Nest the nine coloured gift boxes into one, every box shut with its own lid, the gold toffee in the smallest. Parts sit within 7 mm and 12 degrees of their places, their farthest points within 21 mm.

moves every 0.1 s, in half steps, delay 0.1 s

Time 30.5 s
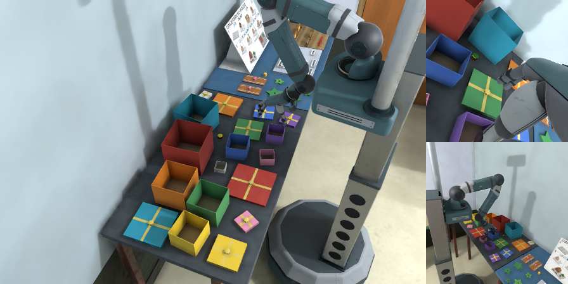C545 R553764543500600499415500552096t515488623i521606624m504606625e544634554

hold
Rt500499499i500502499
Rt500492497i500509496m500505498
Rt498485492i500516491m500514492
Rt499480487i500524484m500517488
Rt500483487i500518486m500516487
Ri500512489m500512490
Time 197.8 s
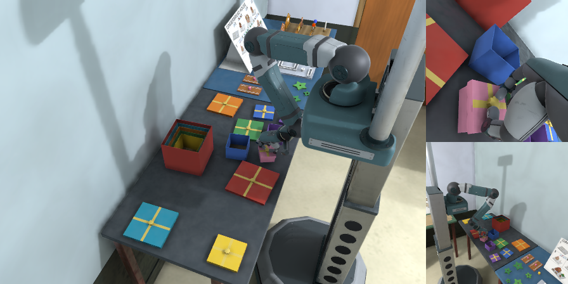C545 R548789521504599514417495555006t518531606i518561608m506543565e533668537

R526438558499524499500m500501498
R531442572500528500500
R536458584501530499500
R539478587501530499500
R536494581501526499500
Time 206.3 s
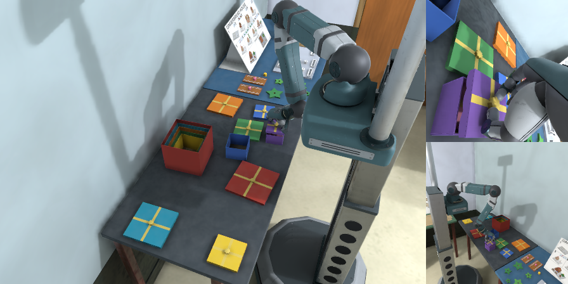C545 R561784553518596524429495571007t517530607i518560608m507544567e559654556

R502502496510498502500
R502502496511498503500
R502502496511498503500
R500506497
R500510500503498500500
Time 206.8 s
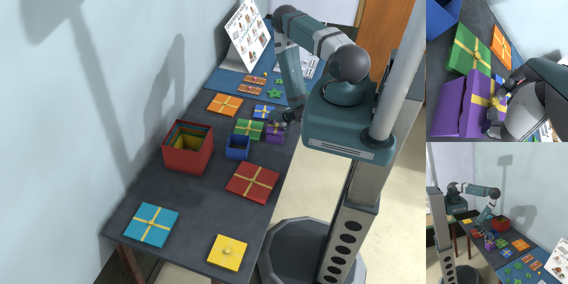C545 R561784552515594531429488569007t517530607i518560608m507544568e559659556

R500510500
R499510501
R498510504
R497508508
R497508506
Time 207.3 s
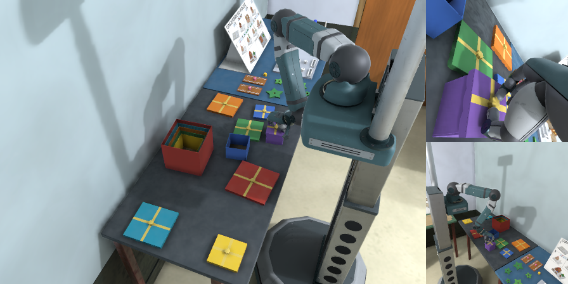C545 R561787552515593533428487568007t517530607i518560608m507544568e559662556

R497510503
R500518500493500498500
R500524500487500495500
R501518501490500495500t501502499i501496498m500500499
hold
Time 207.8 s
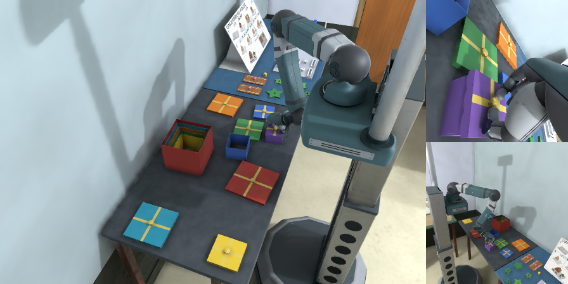C545 R561790553516594529428491569006t516531606i518560608m507544568e559662556

Ri501495498m500500498
R500510500m500500497
R500508500497502500500
R501502501491510505500m500501498
R503496500485520511500m500501498
R503496500484526515500
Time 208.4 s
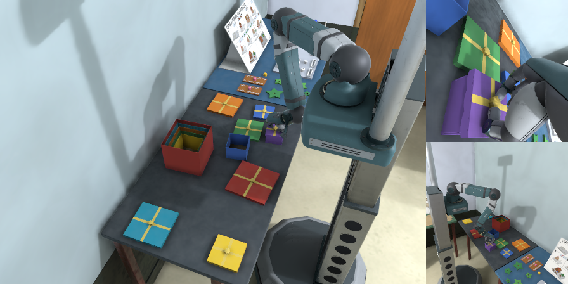C545 R561790553517596524430494571006t517531606i518561607m507544564e559660556

R503498500485528516500
R501498501488526516500
R501500501491526517500t500500499i501497499m500500501
R501500501491526517500m500499503
R501500499492528518500m500499504
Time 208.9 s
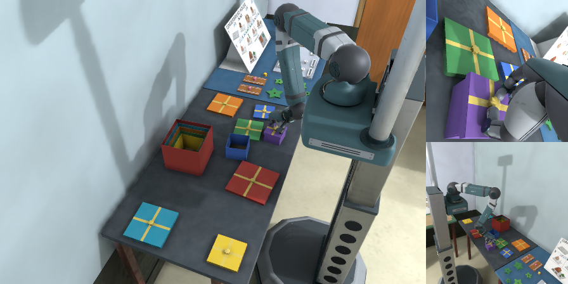C545 R561790552506599509449496586007t518531606i518560608m507545563e561658557

R501500499492528518500
R501500499494524517500
R500500500497516511500
R500500500498506504500
hold
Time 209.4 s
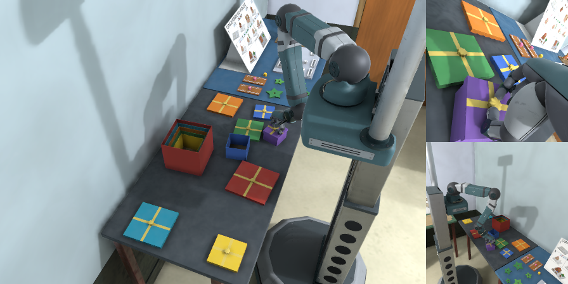C545 R560790552493600502470495595007t518530606i519560608m507544567e563659558

hold
R500498500i500498499m500500501
Ri500499500
R500498500t500499500i500501500m500500499
Rt500496500i500503500m500500499
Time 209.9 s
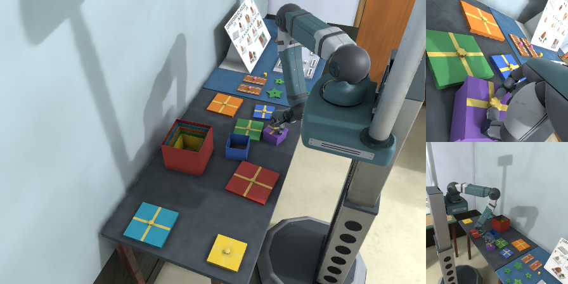C545 R560790552493600502470496595007t518530606i519560608m507544567e563658558

Rt500495501i500504499
Rt500496500i500504500
Rt500505500i500495500m500500508
R500502500t500505500i500495500
R499506501
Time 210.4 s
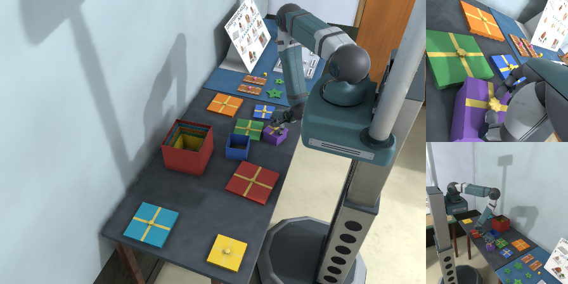C545 R560790552493600502470496595013t518526606i519564608m507544568e563658558

Ri500499500
Rt500501499i500498499m499500500
Rt500503498i500496498m500500497
hold
Rt500504499i500495498m500500497
Rt500503499i501495498m500500497
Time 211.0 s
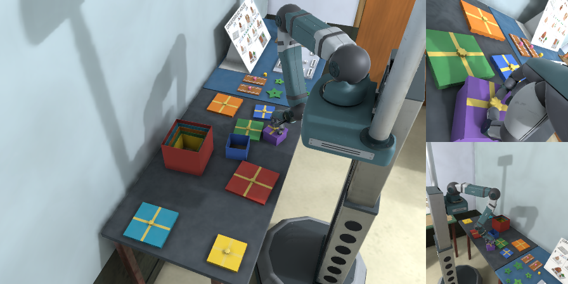C545 R560791552493600502470496595006t518531606i518560608m506544572e563659558

Rm500500497
Rm500500497
R500500500
R499486499m500500497
R492470497500498500500
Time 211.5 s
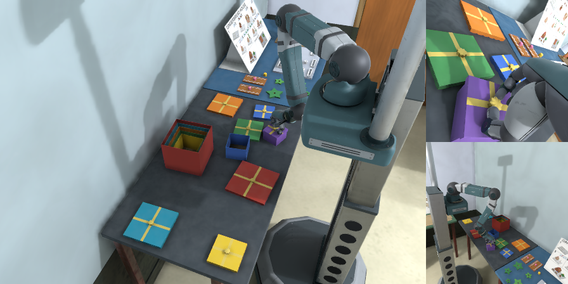C545 R560790552493600502470496595006t518531606i518561608m506544568e563659558

R479450492500492500500
R465438483500486500500m500500497
R447430475500480500500
R431432469500474500500
R417442462500470500500
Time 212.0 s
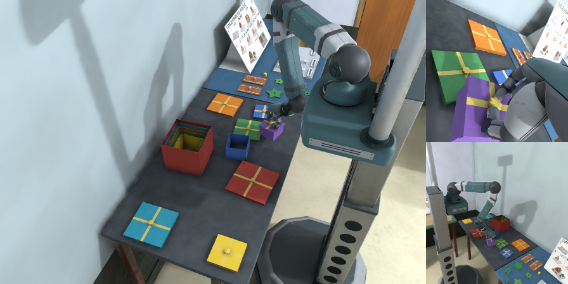C545 R553777549492600502461496592006t518531607i518561608m506544564e556645554

R408458459500466500500
R402478455499466501500
R400492453499466501500
R407502458499470501500
R420506462499476501500
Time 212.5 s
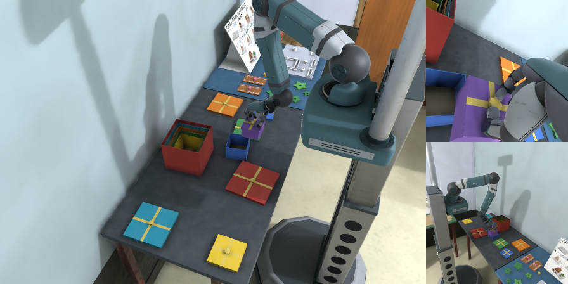C545 R528768537493600499434496575006t518531607i518561608m506544563e535632534

R439510472499482501500
R460510480500488500500
R478508488
hold
hold
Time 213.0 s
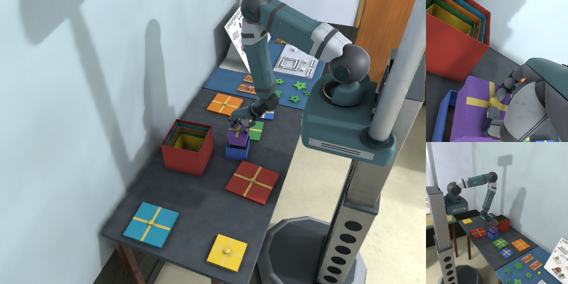C545 R517771532493600498425496567006t518531607i518561608m506544563e529633528

R501498499501500501500
hold
R500500500500500500500
hold
hold
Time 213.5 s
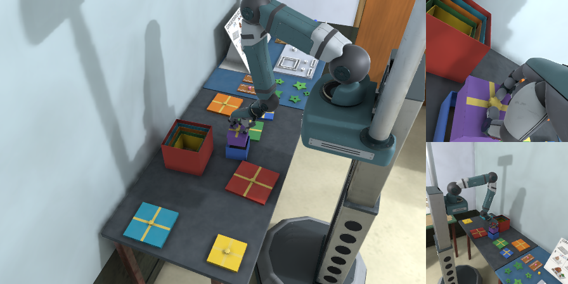C545 R516771532492600498425495566006t518531607i518561608m506544563e529634528

R500518500500498500500
R500540497503498500500
R500558497
R500562500
R500554500
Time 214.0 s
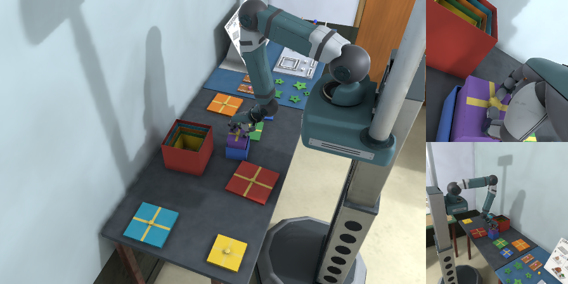C545 R516778531492600499425495565006t518531607i518561608m506544563e527642529

R500540500500500500500
R500530500
R501524501
R501516501
hold
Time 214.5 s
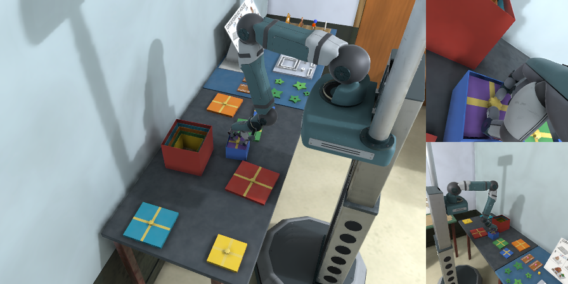C545 R516789531492600499425495565006t518531607i518561608m506544563e526653530

hold
hold
R500498500t500501499i501497499
R500496500t501500500i500499500
R500488500t500498500i500502500
R500484500t499495500i499504500
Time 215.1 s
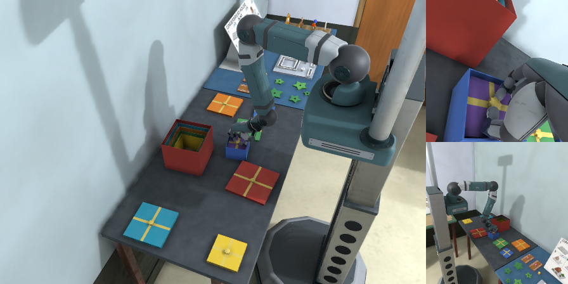C545 R516789532492600499425495566006t518531607i518561609m506544563e526653530

R500488500t499495500i499505499
Rt499497500m500500502
Rm500499506
Rt500501500m500499507
R500498500t499495500i499506500m500499507
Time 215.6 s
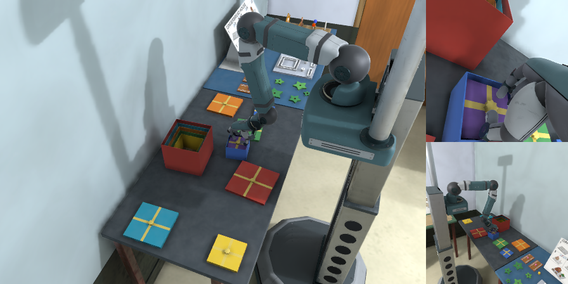C545 R516787532492600499425495566013t517526607i517566608m506543567e526651530

R504488504501500499500m500500505
R509476513m500501504
R518474532506502497500
R529478552509504495500
R541490571512506492500
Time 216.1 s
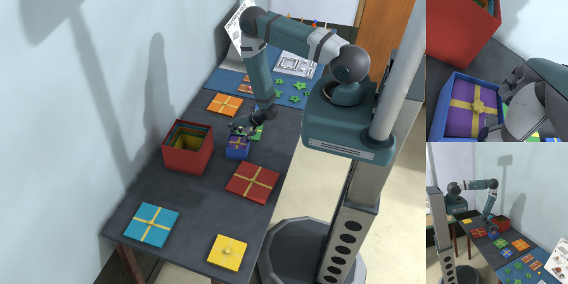C545 R519783536494600502425494566021t516521607i517572608m506544574e529647532

R547500584513508491500
R551510589515508489500
R553514590515506489500
R553516590515504487500
R553516590515504487500
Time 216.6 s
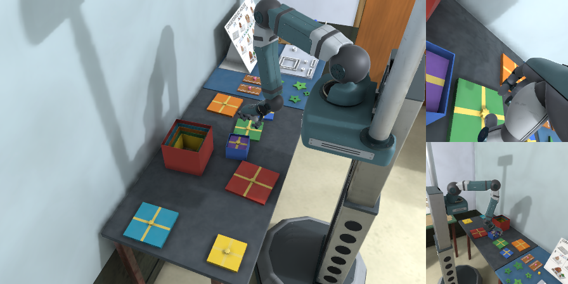C545 R531784558503599514429492570022t516521607i517572608m506544574e542647545

R553516590512504486500
R553516590512502486500
R551518589513502485500
R551518586511500485500
R547514579509500486500
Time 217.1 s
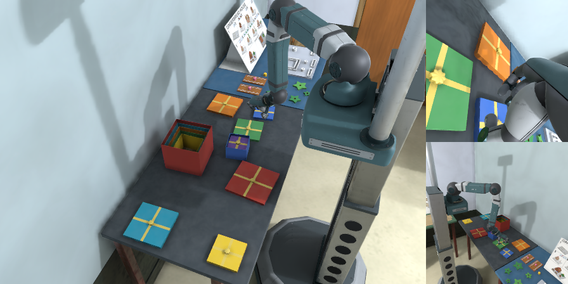C545 R544789582515596525429493570022t516521607i517572608m506544574e556651555

R541512568508500488500
R530508551508498490500
R521506535505498493500
R512502519503500497500
R505500506
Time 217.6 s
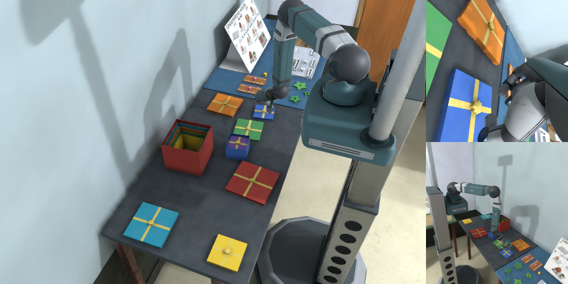C545 R553791596524592530428496569022t516521607i517572608m506544574e565654559

hold
hold
R499518499t501505500i501494500
R499536499
R500544500
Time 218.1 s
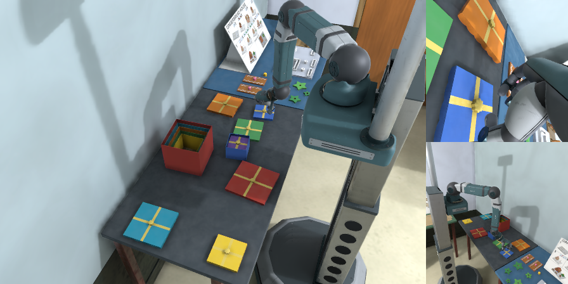C545 R553794596524592530428496569019t517523607i517570608m506544574e565655559

R500540500i500494500
R500526497t500501500i500495500
R499510499t500502500i501494500
Rt501503500i501494500
R500502500t501504500i501494500
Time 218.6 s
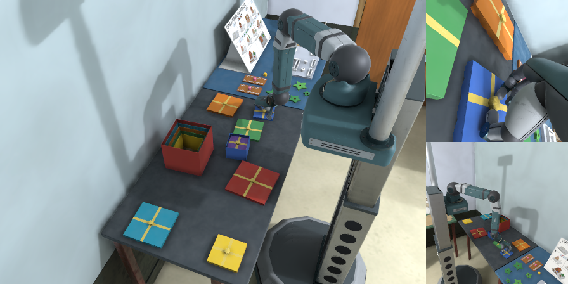C545 R553800596524592530428495569011t517527607i518562608m507544574e565663559

Rt501504500i500500499
Rt500500499i500499499
Rt500502499i500497498m500500499
Rt501502499i501494498m500500497
hold
Rt501503499m500500497
Rm500500497
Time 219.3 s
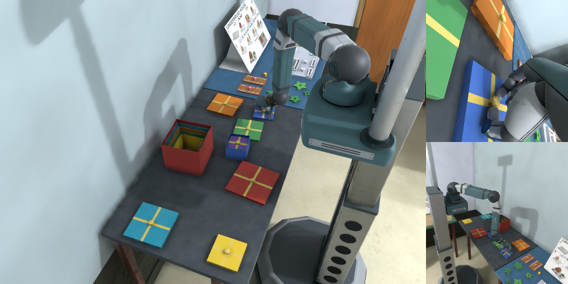C545 R553800596524592530428495569006t517531606i518560608m507544572e565663559

R501498501494510505500m500500497
R501496501488518514500
R501496501485524516500t500501499m500500497
R501498501485524516500t499499499i500496498m500500497
R501500501488524516500
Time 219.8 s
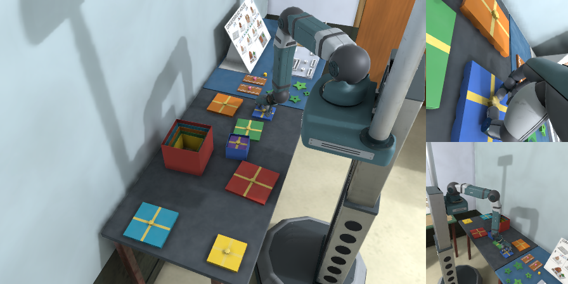C545 R553800596519596521436496577006t518531606i518560608m507544568e566662559

R501500501489526518500m499500500
R503500500489526518500m500500501
R503500500491524517500
R500500500492524518500
R500500500492524518500
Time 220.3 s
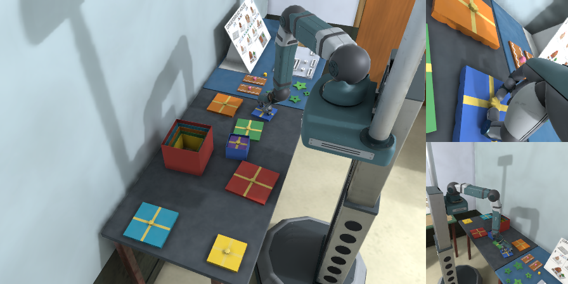C545 R553800596507599508456496590007t517530606i518560608m506544567e568661560

R501500499495524518500
R501500499495524518500
hold
hold
R500500500500500500500
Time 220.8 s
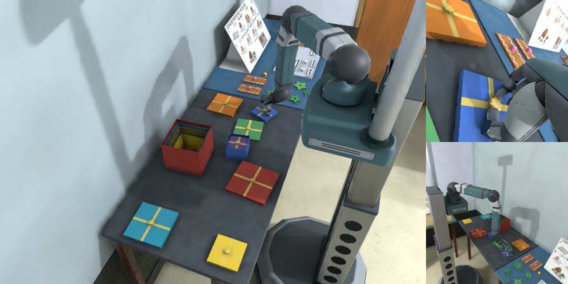C545 R552800595494600503475496597007t517530606i518560608m507544567e568661560

hold
Rt500501500i500498499m500500501
R500498500i500499500
Rt500499500i500501500m500500499
R500498500t500496501i500503500m500500499
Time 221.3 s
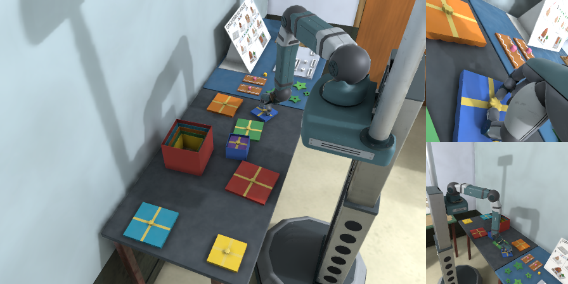C545 R552800595494600503476496597007t517530606i518560608m507544567e569661560

Rt499495500i499504499
hold
Rt500500499i499505500m500500503
Rt501505500i501495500m500500508
R500504500i501495500
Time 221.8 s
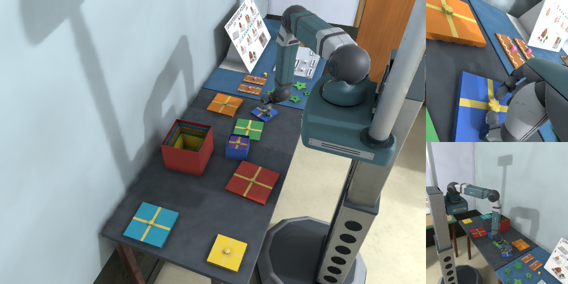C545 R552800595494600503476496597014t517526606i517565608m507544568e569661560

R500508497t501505500
Rt500504500i500495500
Rt500500499i500499499
Rt500501498i500497498m500500497
Rt501502498i501496497
Rt501504499i501496499m500500497
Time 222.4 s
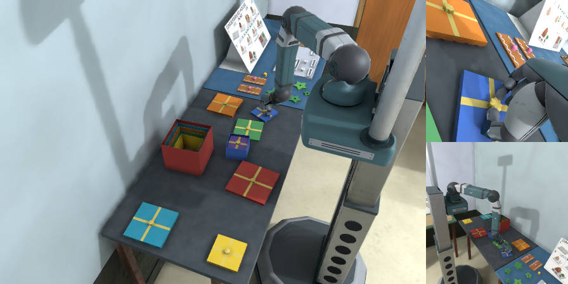C545 R552801595494600503475496597008t517529606i518560607m507544574e568662560

Rm500500497
Rm500500497
Rt499502499m500500497
R500500500m500500497
R500486500
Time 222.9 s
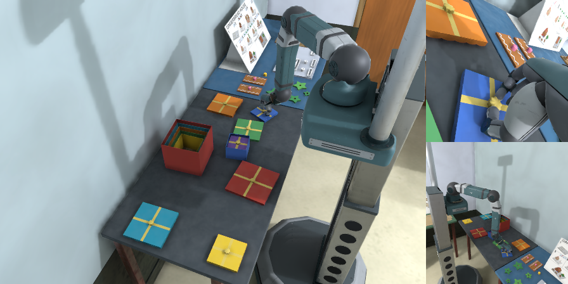C545 R552801595494600503475496597006t518531606i519560608m507544568e568662560

R497466497i500495498m500500497
R491444487500498500500
R482434468500494500500m500500497
R466440442500488500500
R451452420500482500500
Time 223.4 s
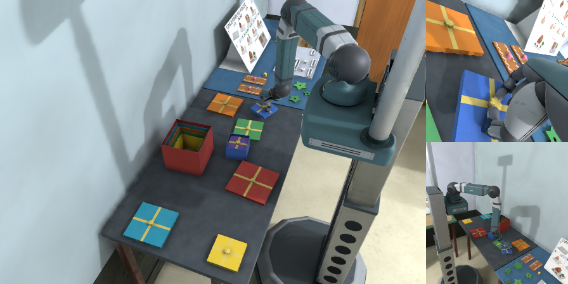C545 R551791592494600503474496596006t518531606i518561608m507544565e567651559

R445462410500478500500m500501499
R443464405500476500500
R443464405500476500500
R442466404500474500500
R439470404499472499500
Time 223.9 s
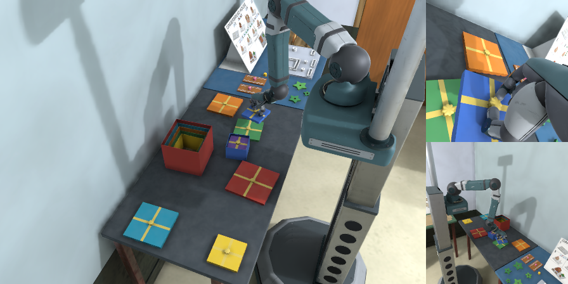C545 R538779569493600502456495590006t518531606i518561608m507545563e553641552

R439476404497472500500
R439486401499470501500
R441496400500468500500
R446510408500470500500
R452522424499474501500
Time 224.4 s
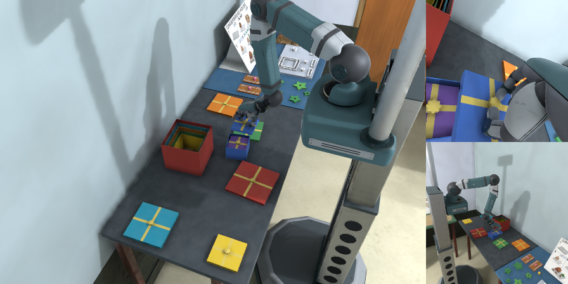C545 R524774544494600500434495575006t518531606i518561608m507545563e536637538

R466530447499482501500
R479530468499490501500
R491520484
hold
hold
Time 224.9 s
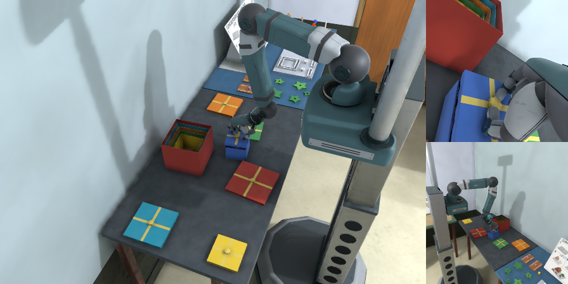C545 R516781532493600499424495565006t518531606i518561608m507545563e527644529

hold
R503500497503498503500
R504500496505498506500
R505500493505500509500
R503500494505500509500
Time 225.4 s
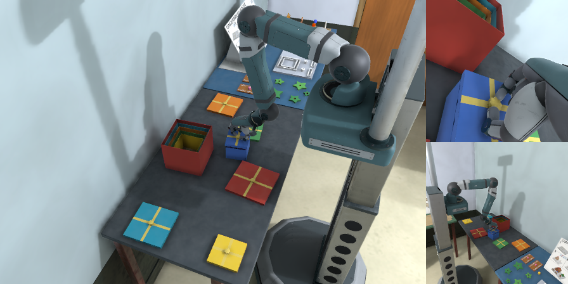C545 R516781531490600501424492564006t518531606i518561608m507545563e527645529

R503506497
R500510500
R500512500i501494497
R500510500
R498508504
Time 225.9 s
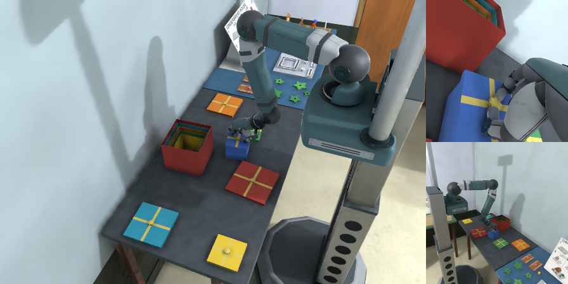C545 R517783531488599503424488564006t518531606i518560608m507545563e526649529

R497506508
R495508507
R497510503
R500518500496500496500
R501526499493500490500
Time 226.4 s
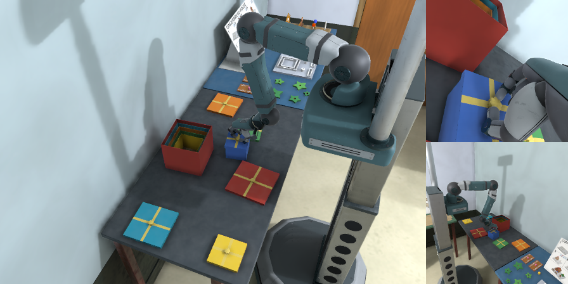C545 R516785532488599503424489564006t518531606i518561608m507545563e526651530

R501522499495500491500
hold
hold
R496502501494508503500
R491496505488516505500
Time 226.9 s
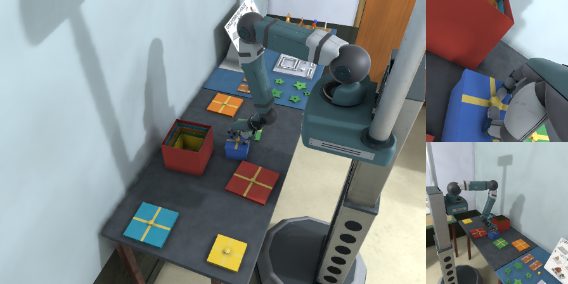C545 R516787532492600500424494564006t517532606i518561608m507545563e526651530

R490496507487520509500
R491498505490522512500
R494500505488522514500
R496500504490520512500
R497500503491520514500
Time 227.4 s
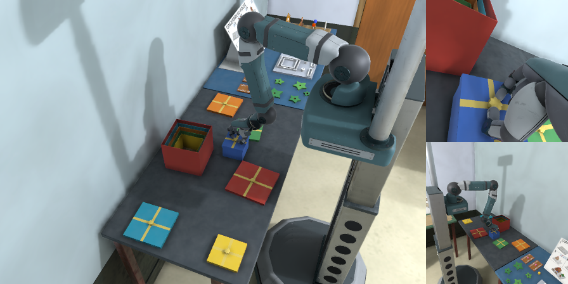C545 R514787533482598491437496578007t517531607i518561608m507545563e527651530

R499500501489520515500
R500500500489520515500
R500500500492518515500
R500500500495512510500
hold
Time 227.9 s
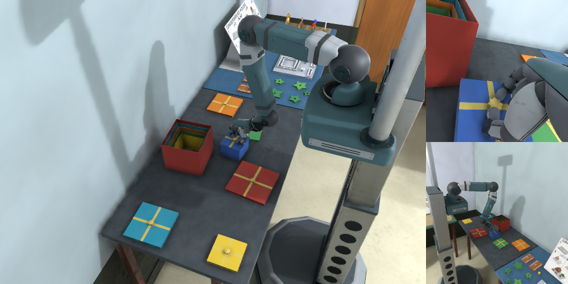C545 R513786533468594487452496588007t517531607i518561608m507545563e527654531

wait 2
Rt500501499i501497498
R500498500t499500500i500499500
Rt500498500i500502500
Rt499495500i499504500
Rt500495501i499505500
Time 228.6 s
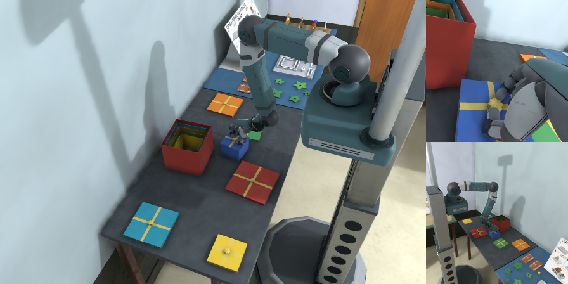C545 R513786533467593487453496588008t517530607i518561608m507545563e527655531

Rt500496500i499505500m500500501
Rt501506500i501494500m499499511
R500502500500500500500t501506499i501494499
R499504499t501505499
R499504499t500501499i500499499m500500503
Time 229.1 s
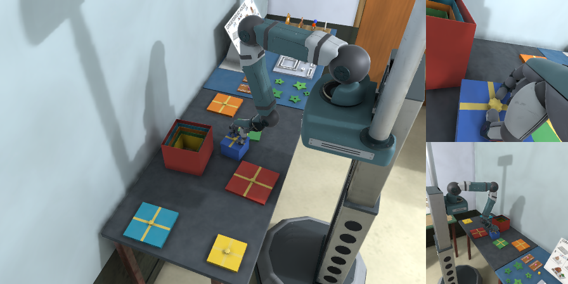C545 R513786533467593487453496588008t517530607i518562608m506543571e527655531

Rt500500499i500497499
Rt500502499i501495498m500500497
hold
Rt500503499i501495498m500500497
Rm500500497
Rm500500497
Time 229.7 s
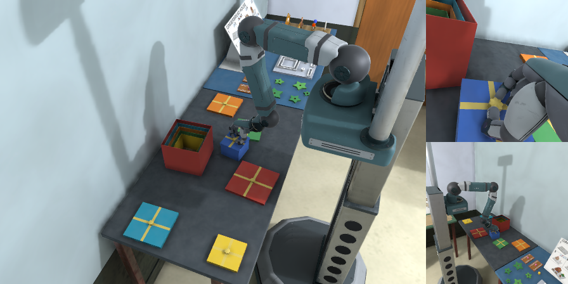C545 R513787533467593487453496588006t518531606i518561608m506544571e527655531

Rm500500497
R501500501m500500497
R500486500
R499466501m500500497
R494438500500498500500t500500499i501496498m500501498
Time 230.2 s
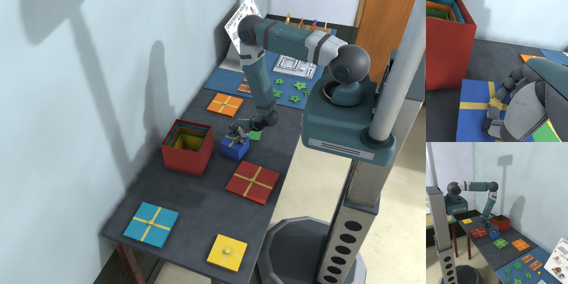C545 R513785533467593487452496588006t518531606i518561608m506544566e527654531

R490416498m500501500
R482400498500496500500m500500502
R475390496500496500500t500501499
R471386494499496501500t500502499i500496498m500500501
R469390493499494501500m500500499
